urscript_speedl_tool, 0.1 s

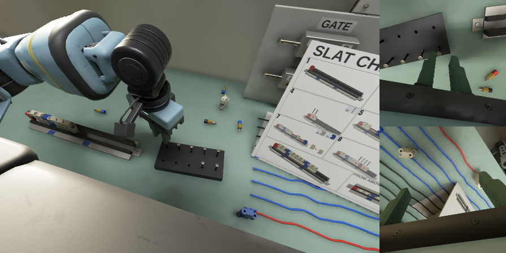R 613 278 -36, -1 100 1, -74 0 -67, 110. L -70 347 223, -1 100 0, -80 -1 61, 22. Base. Head 17 54. Camera 434, 0 81 58, 100 0 0

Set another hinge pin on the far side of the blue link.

speedl(in_tool([0.000, 0.000, 0.000, 0.00, 0.00, 0.00]), a=5) # right
rq_move(0) # right
speedl(in_tool([-0.003, -0.006, -0.002, 0.00, 0.00, 0.00]), a=5) # left
rq_move(204) # left
set_base([0.000, 0.000, 0.00])
set_head([0.00, 0.00])
